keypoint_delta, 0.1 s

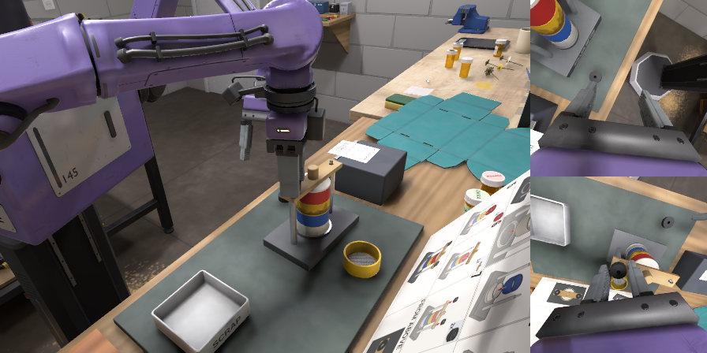R 23 300 457, 0 100 0, 25 0 97, 35. L -26 363 649, -16 91 -38, -92 0 38, 75. Base. Camera 457, -3 54 84, 100 6 0

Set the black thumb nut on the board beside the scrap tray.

R500500500477500513523500488 L500500500
